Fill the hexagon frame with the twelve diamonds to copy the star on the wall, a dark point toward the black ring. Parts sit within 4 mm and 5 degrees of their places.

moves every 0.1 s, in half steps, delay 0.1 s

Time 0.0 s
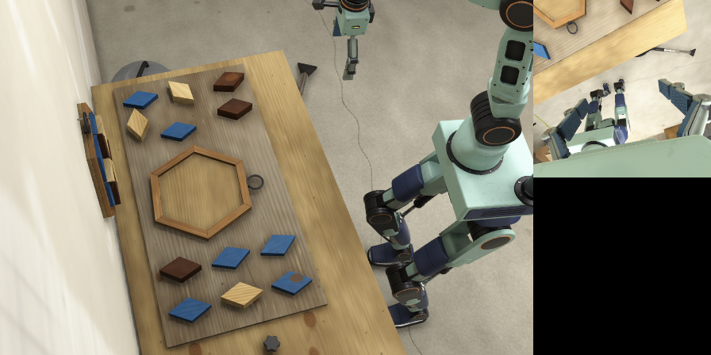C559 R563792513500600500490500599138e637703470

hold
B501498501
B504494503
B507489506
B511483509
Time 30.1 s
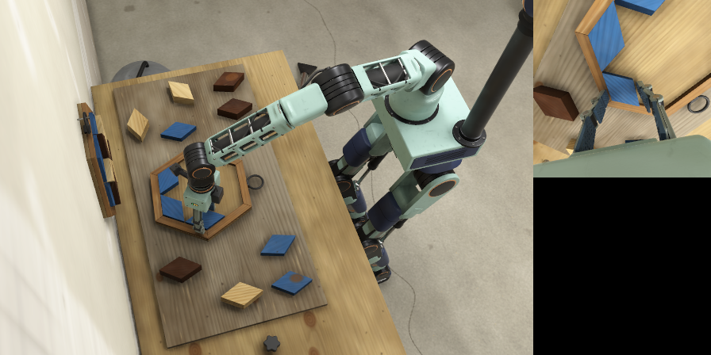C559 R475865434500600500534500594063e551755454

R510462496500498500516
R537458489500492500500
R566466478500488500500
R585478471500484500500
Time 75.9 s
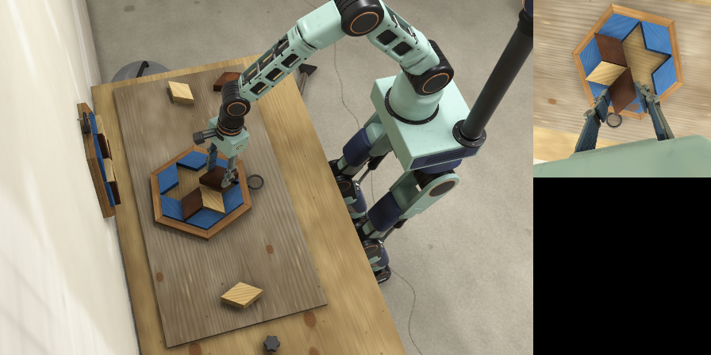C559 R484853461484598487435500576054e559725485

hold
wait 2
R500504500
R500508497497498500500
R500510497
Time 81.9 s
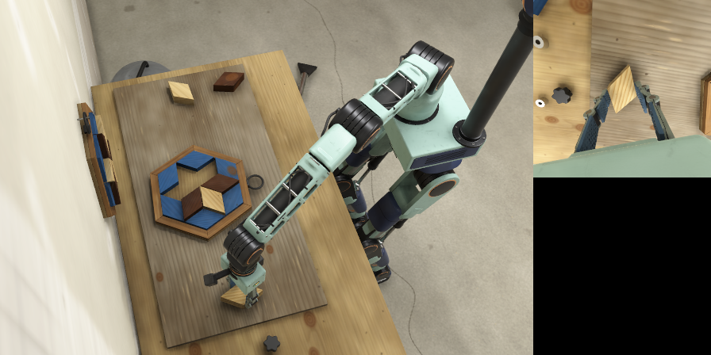C559 R501865381499600500436500577054e561765438

R499464504500498500500
R494446520500492500500
R489440542501486499500
R479450569501478499500
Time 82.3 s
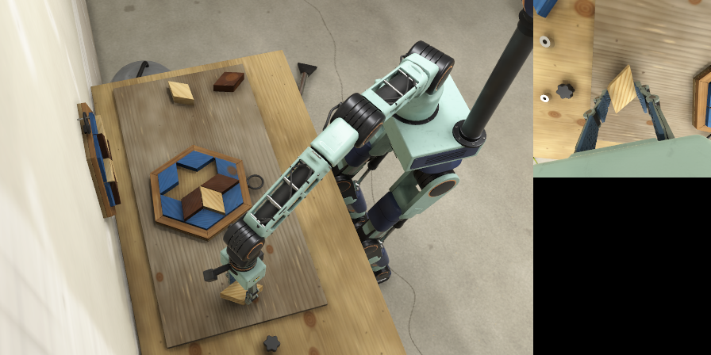C559 R500857384499600500433500574054e562757442

R472468588501472499500
R472486596500468500500
R472494596500468500500e490456547
R471498598501466499500
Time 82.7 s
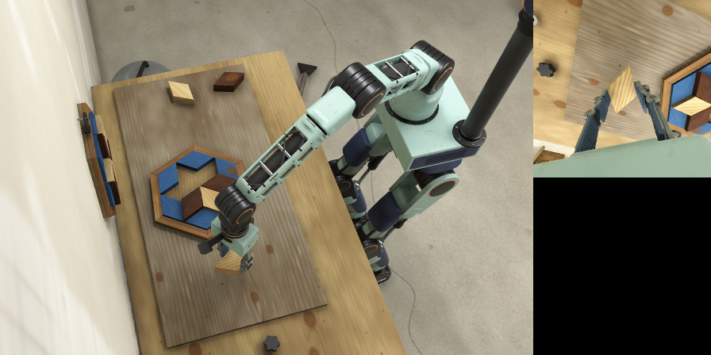C559 R494851403499600499418500558054e559745453

R471500598503466500500
R469500599501466501500
R472498599500468500500
R471498601501468499500
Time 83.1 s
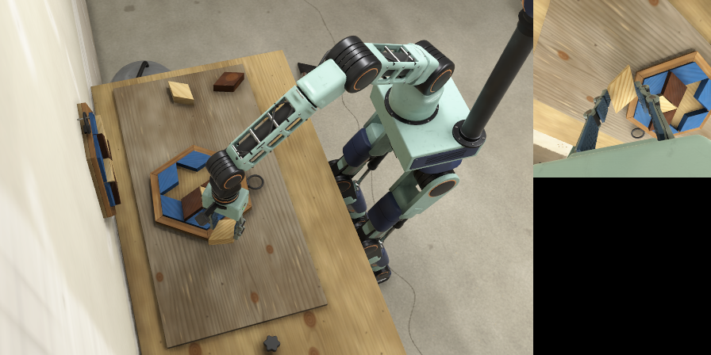C559 R489851421499600500408499538054e557740461

R471500598501468499500
R469500599501466499500
R469500596500468500500
R471500598500468500500
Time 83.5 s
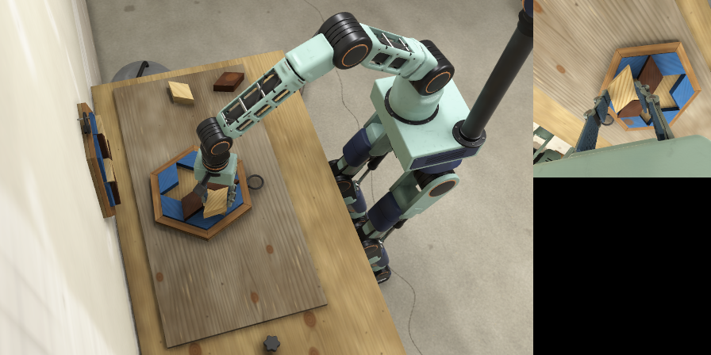C559 R482851446500600500401500511054e551736477

R474502595500468500500
R475504585501470501500
R478508571503476500500
R486510545501486499500
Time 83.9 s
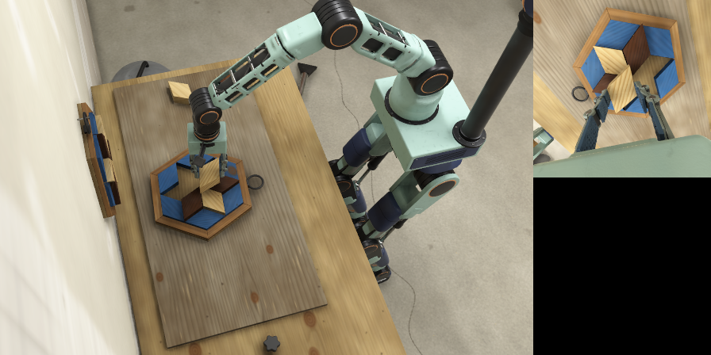C559 R476851466499600500401499488054e548736487

R492510523500492500500
R497506508
hold
hold
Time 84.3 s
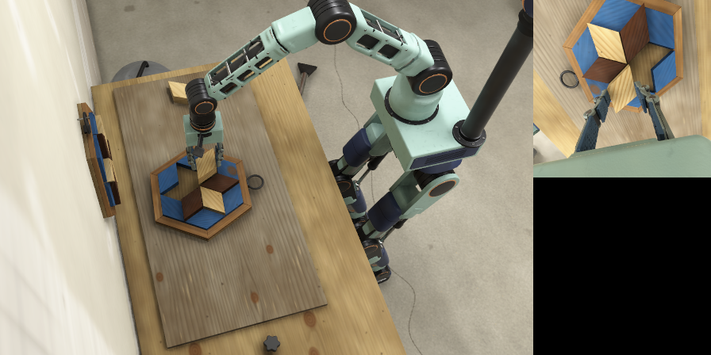C559 R475853470500600500402500483054e547736489

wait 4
R500502500
R500506500
R500512500
R500514500
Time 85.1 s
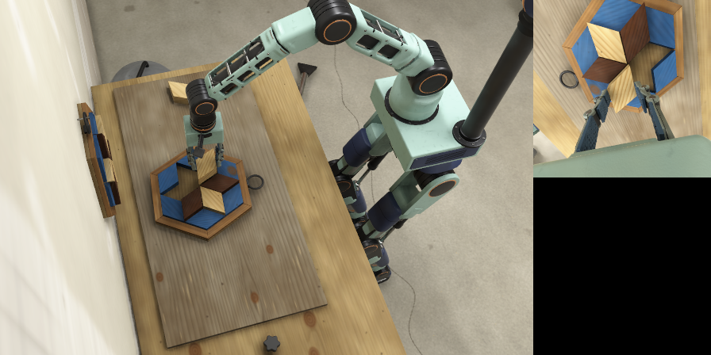C559 R475854470500600500402500483054e546737489

R500518500
R500522500
R500524500
R501524501
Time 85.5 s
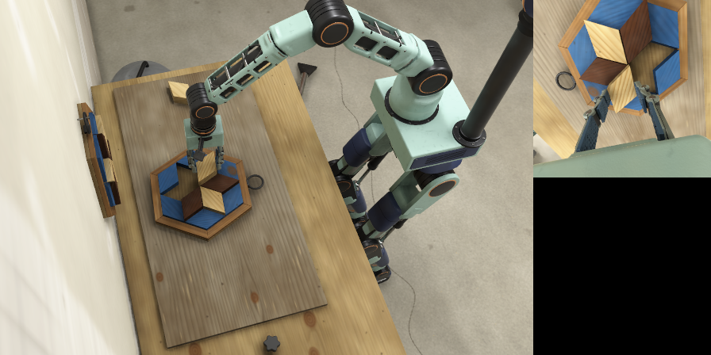C559 R475859470500600500402500483054e545739489

R503518503499498501500
R504512504
R503508503
R500508500500500500510
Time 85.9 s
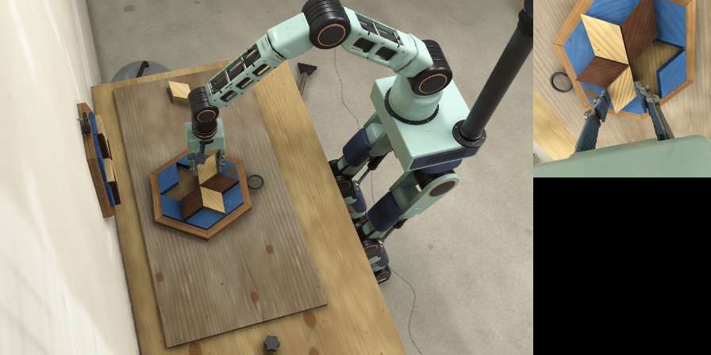C559 R475862471499600500402499482054e544740489

R500504500501500499509
hold
hold
hold
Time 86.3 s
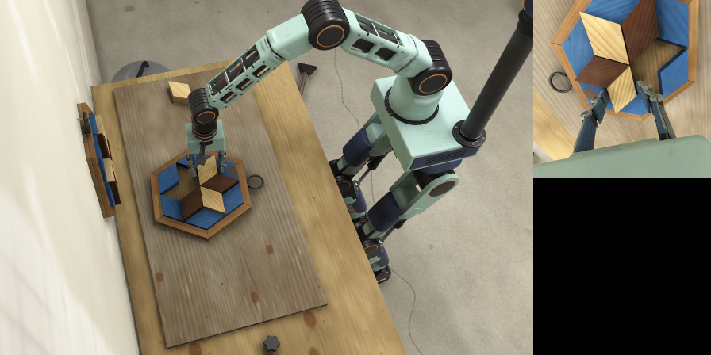C559 R475863471500600500402500482063e544741489

hold
R500482503500500500506
R501464510500502500516e516478501
R506458537500510500500e521468513
R510464566500516500500e521468530
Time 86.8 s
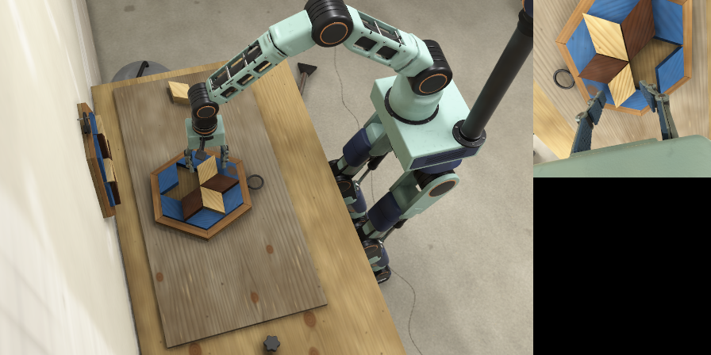C559 R476857474499600500401499485079e546736490

R512476593500522500500e519472541
R515488602499524499500e512478542
R515498602499526499500
R513500603500526500500
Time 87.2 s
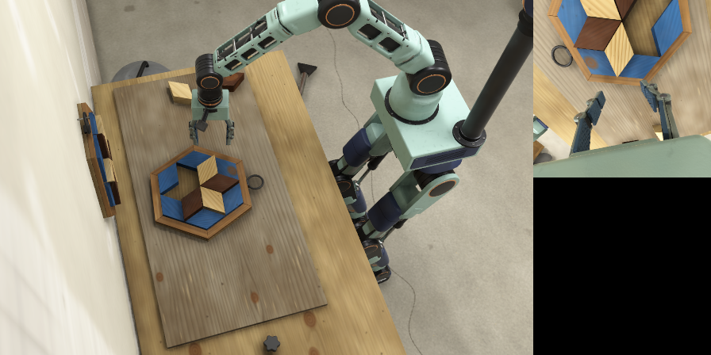C559 R479853495499600499400499503079e550731499

R515500602501526499500
R513498600501526499500
R515500602501524499500
R515502605500524500500
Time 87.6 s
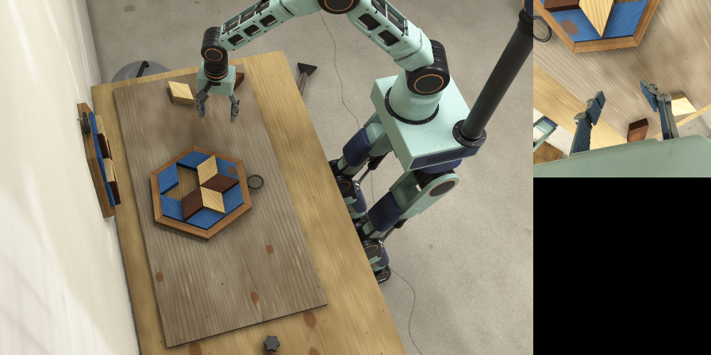C559 R482854518500600500402500522079e551729508

R513500600500524500500
R515500602500526500500
R515504602501526499500
R515506599501524499500
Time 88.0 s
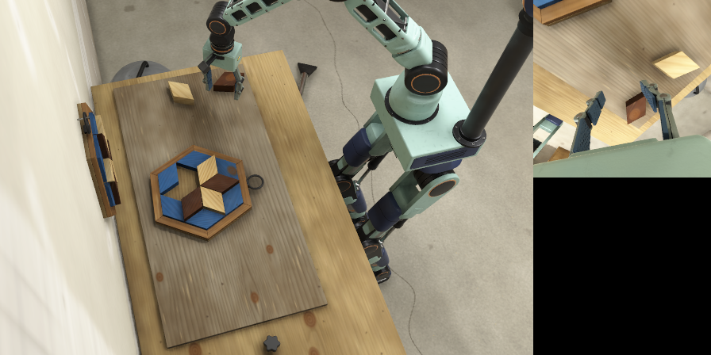C559 R486854540500600500408500540079e552730518

R512512588500522500500
R510520569500518500500
R504522541500510500500
R502518518501504501500
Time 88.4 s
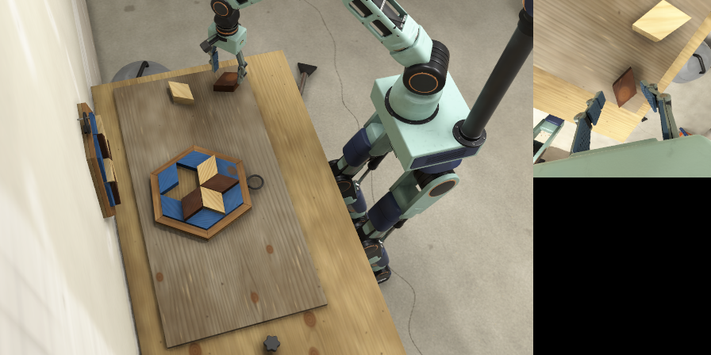C559 R488858555500600499414501552079e550734525

hold
hold
R500500500
hold
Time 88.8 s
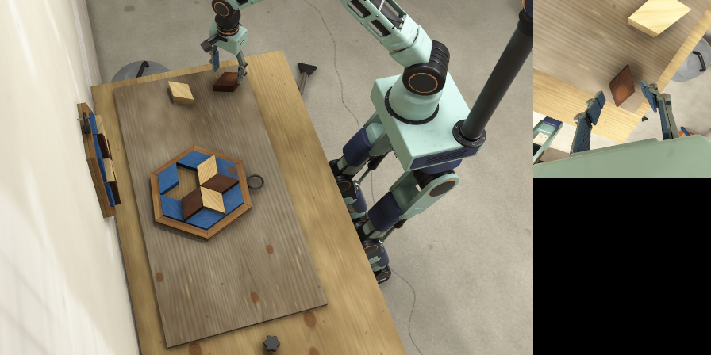C559 R488859556500600500415500552079e550734525

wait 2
R500510500
R501522501501500499500
R501528501
R501526501501500501488
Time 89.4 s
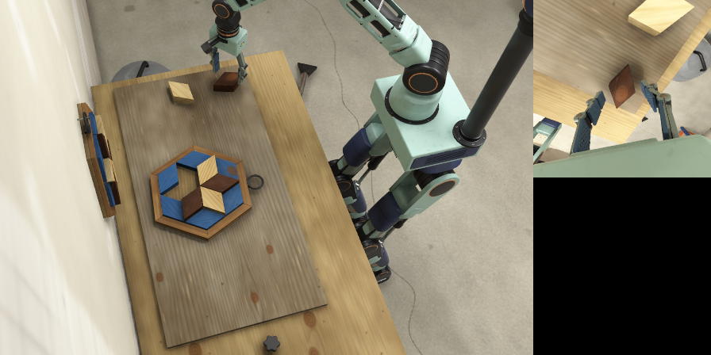C559 R488862556500600500415500552079e548736526

R501518501
R500510500500500500500
hold
R500502500
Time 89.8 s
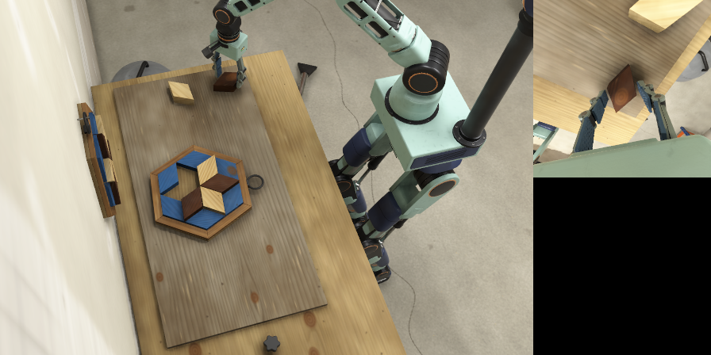C559 R488865556500600501415499552067e548737526

hold
R500500500500500500480
hold
hold
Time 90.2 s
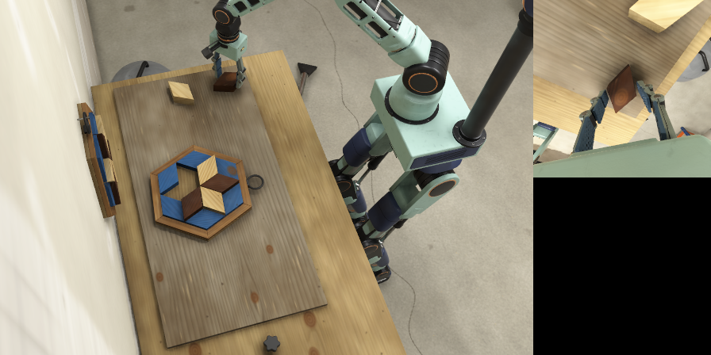C559 R488865556500600501415500552056e548737526

hold
hold
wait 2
R500500500500500500490
hold
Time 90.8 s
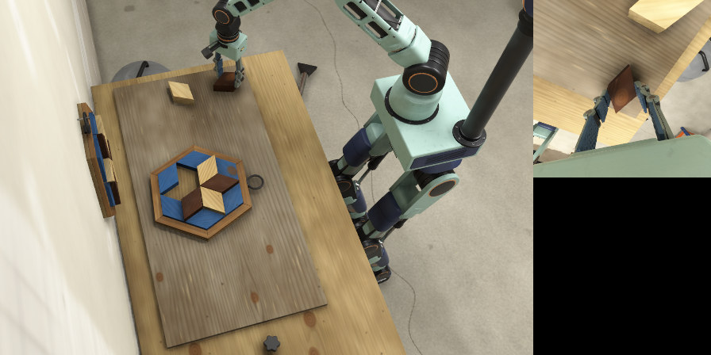C559 R488865556500600501415500552054e548737526

hold
hold
hold
R501482499
R499462496500502500500
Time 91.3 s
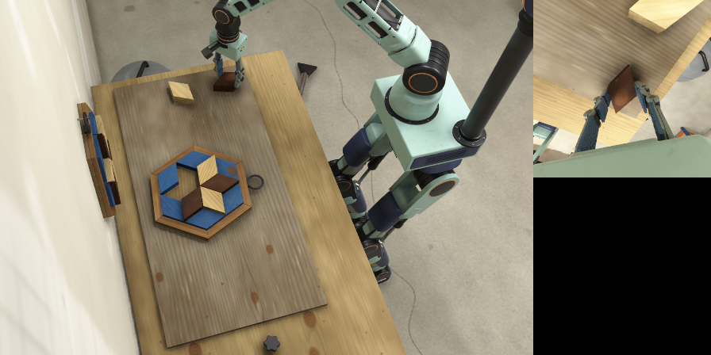C559 R488864556500600501415500552054e548737526

R494444477500510500500
R487438456500520500500
R480450435500530500500
R474472421500536500500e495492439
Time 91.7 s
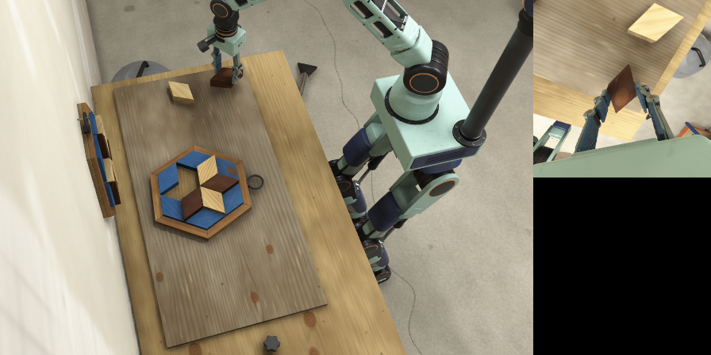C559 R487853550499600501421499561054e551732521

R474488415501536499500
R476496414499536499500
R474500415500538500500
R474500415500538500500
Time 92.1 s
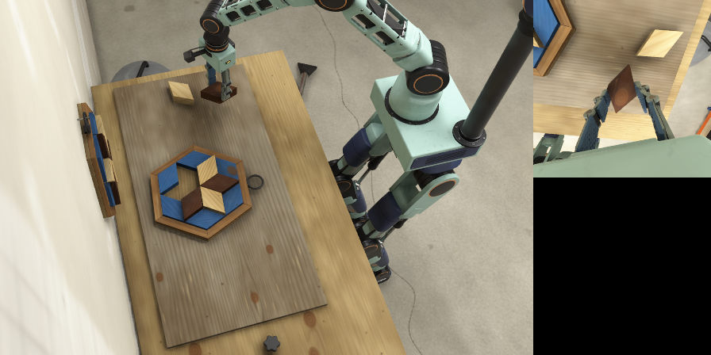C559 R480851529500600501444499583054e549731506

R476500414500538500500
R476500417499538501500
R474500415499536501500
R474500415499536501500
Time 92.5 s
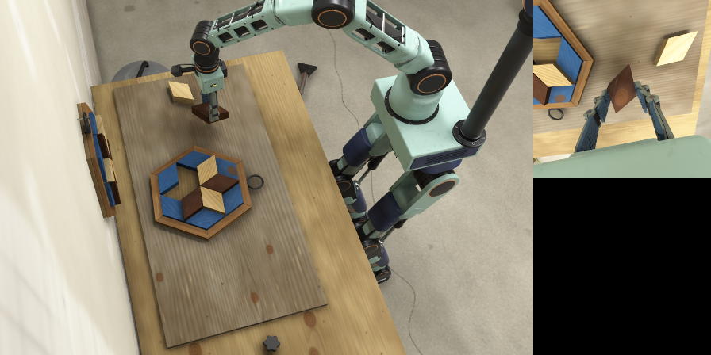C559 R474851510500600500469500595054e547734495

R474500415499538501500
R476500417500538500500
R476502417500536500500
R474502415499536501500
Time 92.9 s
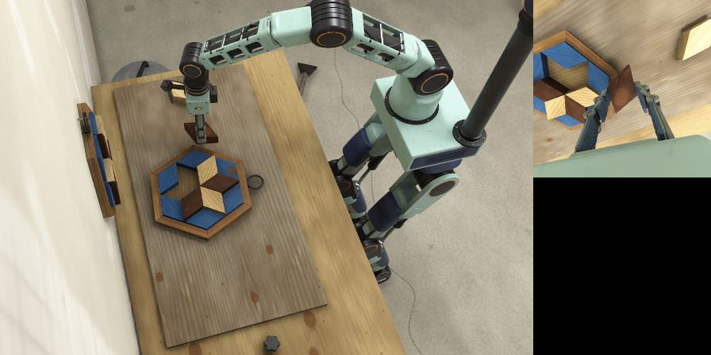C559 R469851492500600501497499600054e546739484

R474500415499538501500
R476502417501538501500
R477506427501532501500
R481508439499526501500
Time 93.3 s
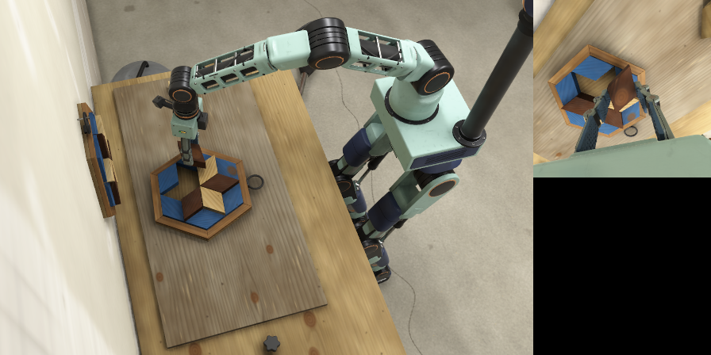C559 R463851474500600501524499597054e544746475

R487508462499518501500
R493510479499510501500
R497508489
R500502497
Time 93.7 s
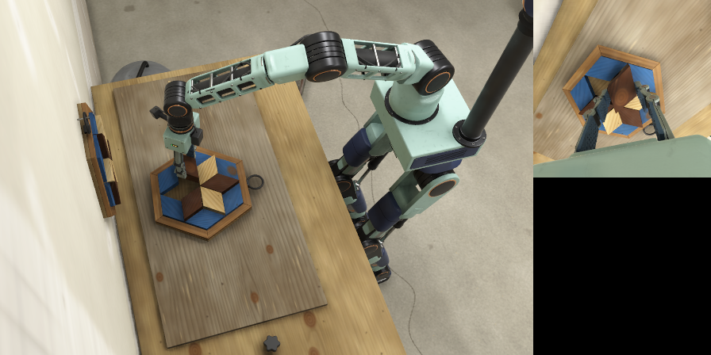C559 R461853468500600501533500594054e543750472

R500498500500500500500
hold
hold
hold
hold
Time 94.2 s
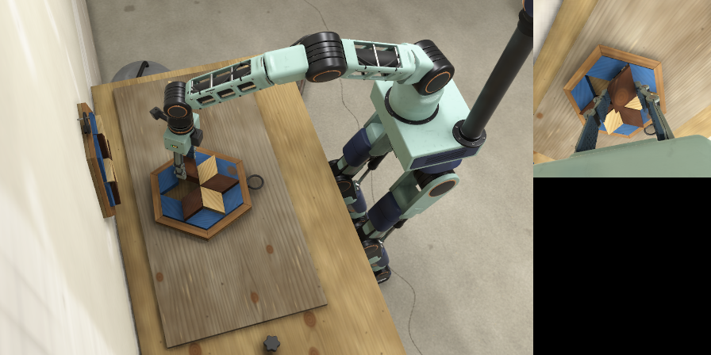C559 R461853468500600500533500594054e543750472

R501504501
R503508500499500499500
R503510500
R500512500
R500518500
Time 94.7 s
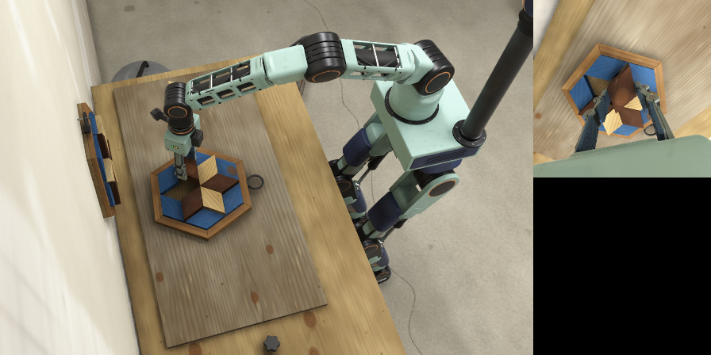C559 R462855468500600500533500594054e542751473

R500522500
R500524500
R500524500
R500518500
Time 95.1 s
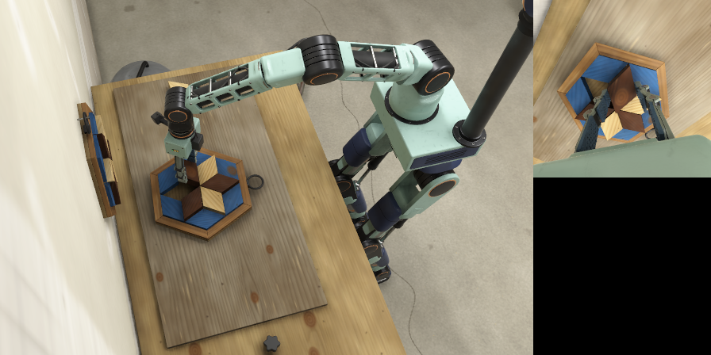C559 R462860468500600500533500594054e541753472

R500512503
R500510503
R500508500500502500510
R500504500500502500509
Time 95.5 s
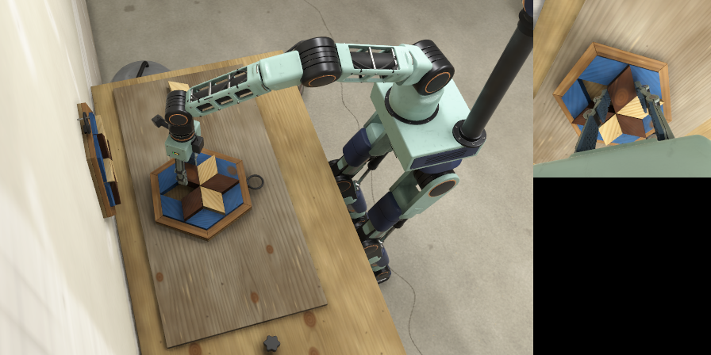C559 R462863468500600500533500594054e541754472

hold
hold
hold
hold
R500480503500500500506
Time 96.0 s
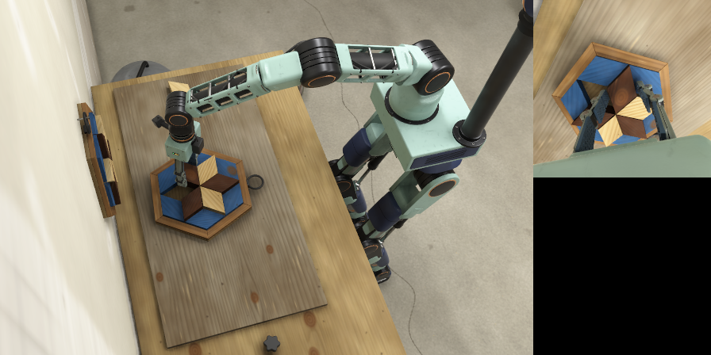C559 R462863468500600500534500594063e541755472

R499462510500498500516
R495456540500496500500
R489464571500496500500e499482530
R486478593500496500500
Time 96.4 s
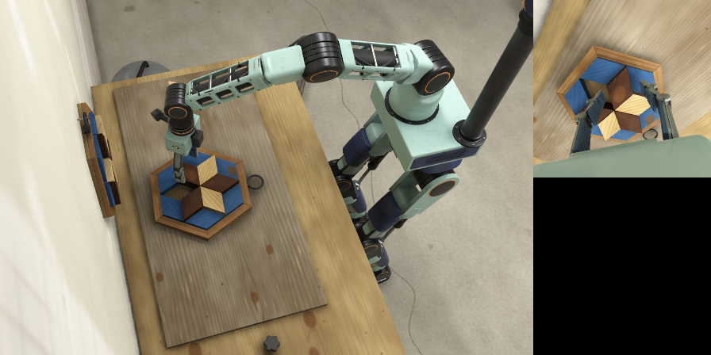C559 R461856474500600500532500595079e541750476

R486490599500494500500
R486498605501494499500
R486500605501494499500
R486500605500494500500
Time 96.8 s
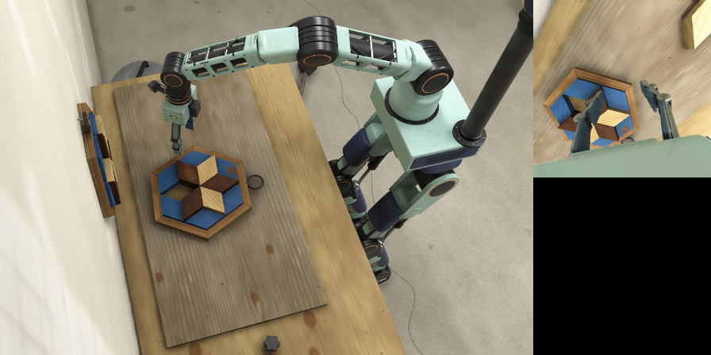C559 R458854496500600500528500596079e538750487

R486500605500494500500
R485500603500494500500
R485500603500494500500
R486504605501494501500
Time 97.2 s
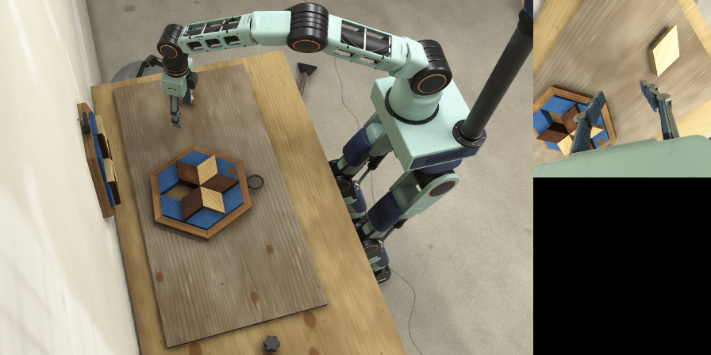C559 R455853519501600500523500597079e534754501

R486506602501494501500
R489514588500494500500
R490518572500496500500
R493520544501498501500
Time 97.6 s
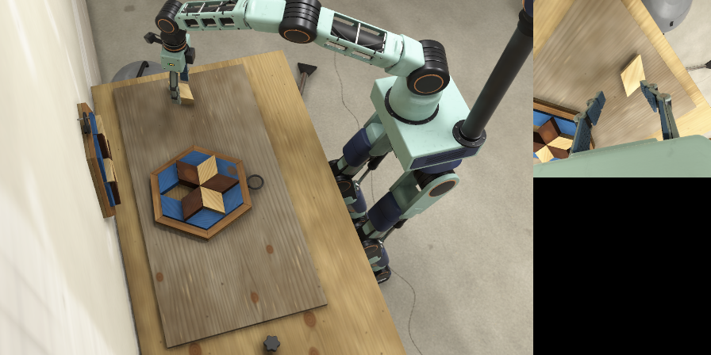C559 R453856540501600500519500598079e532762513

R497518517501498501500
R499512504
hold
hold
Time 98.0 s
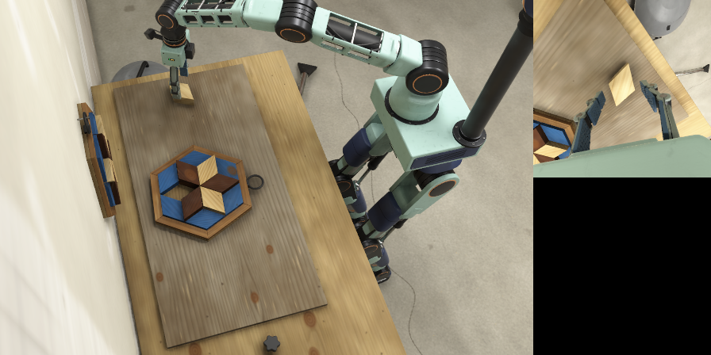C559 R452859544500600500518500598079e531764515

hold
hold
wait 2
R499516499
R499528499500500500488
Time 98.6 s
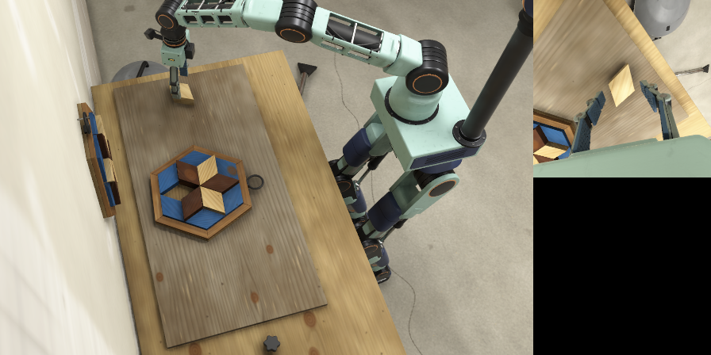C559 R452859544500600500518500598079e531764515

R499526499
R500514500
R500506500
hold
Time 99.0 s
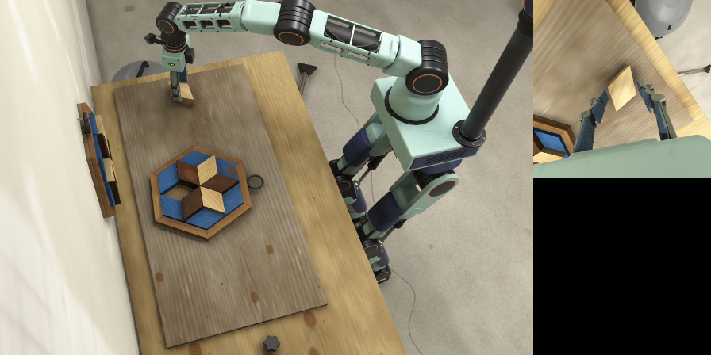C559 R452863544500600500518500598067e530766515

R500500500500500500480
hold
hold
hold
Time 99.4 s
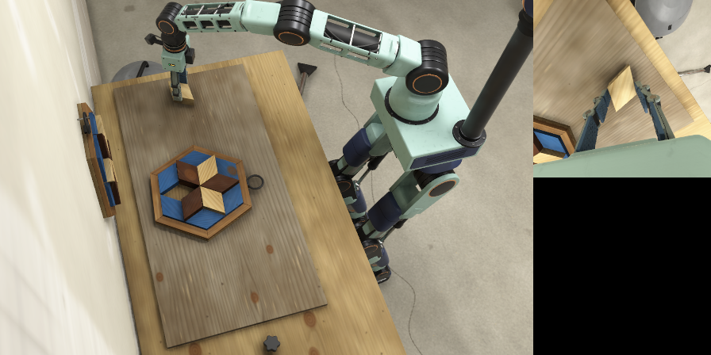C559 R452864544500600500518500598054e530766515

hold
hold
R500482497500500500490
R500460494500498500500
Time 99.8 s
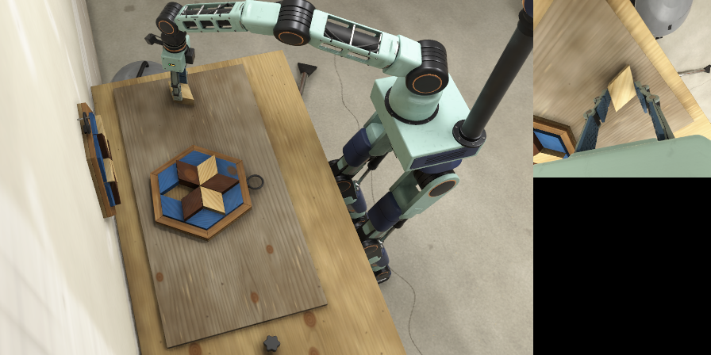C559 R452862543500600500518500598054e531765514

R501442476500492500500
R504438450500486500500e513456462
R505452421501478499500
R508474401501472499500
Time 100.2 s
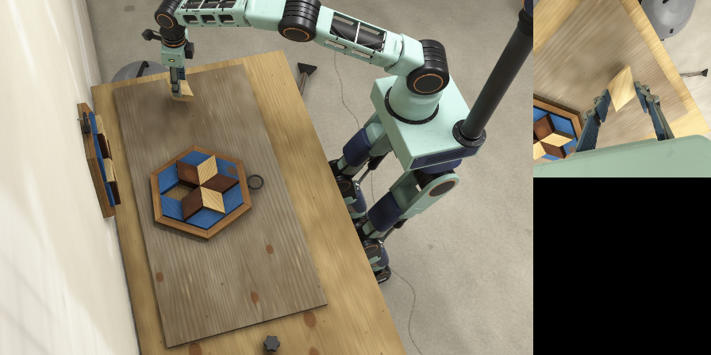C559 R453850533500600500507500600054e533756507

R508490392500470500500
R507496391500468500500
R508498390499468499500
R508500390499468499500
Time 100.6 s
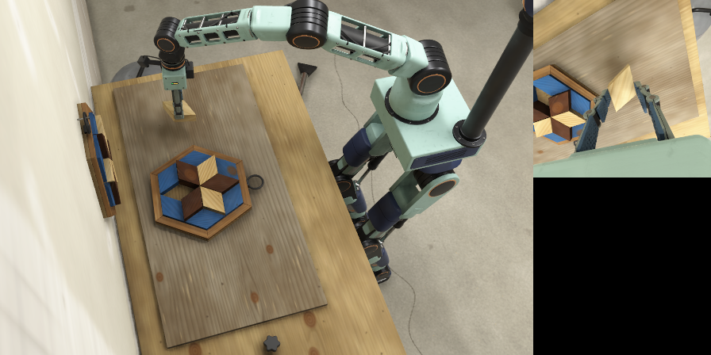C559 R454849509500600500484500599054e536751496

R507500391499468499500
R507500391500468500500
R507500394500470500500
R508500390499470501500
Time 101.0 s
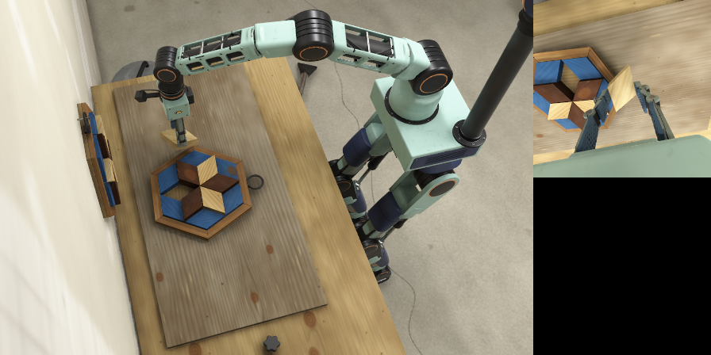C559 R455849485500600500461500592054e538750486

R508500390499468501500
R507502391499468499500
R505504407499474499500
R505510424499478501500
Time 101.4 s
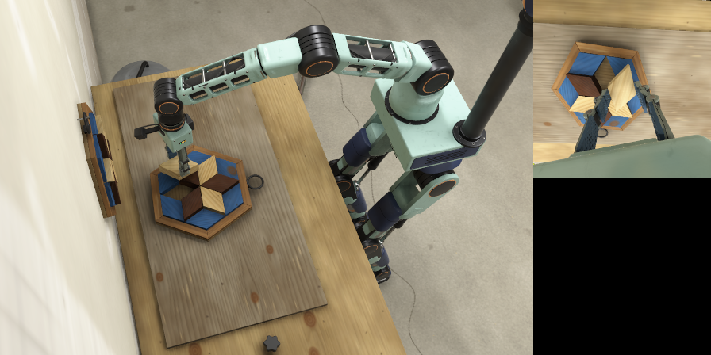C559 R457850463501600500441500581054e539754477

R503510449499484501500
R503510475500492500500
R501506490
R500502497
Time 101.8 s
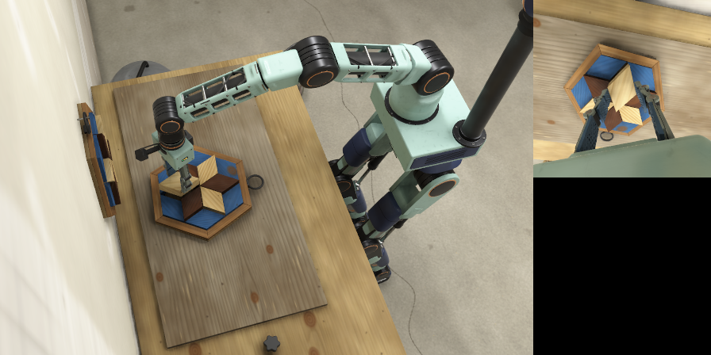C559 R457852455500600500435500576054e539756474

hold
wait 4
R500502500
R500506500
R501510501
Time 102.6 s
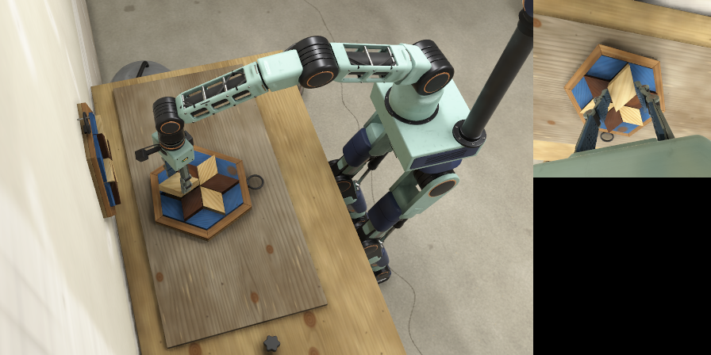C559 R457852455500600500435500576054e539756474

R501514501
R500524500
R500532500
R500528500
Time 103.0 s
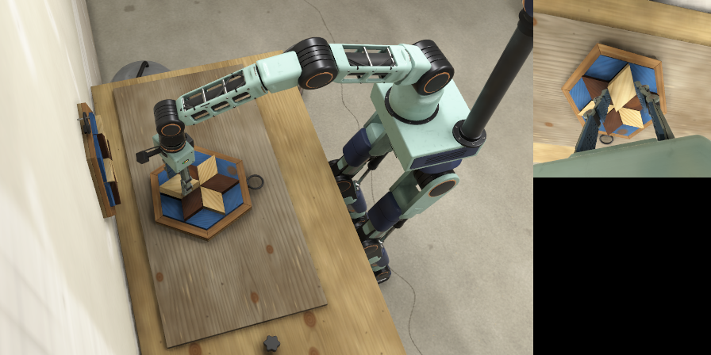C559 R457856455500600500435500576054e538759474

R500516500
R500508500
R500506500500500500510
R500504500500500500509
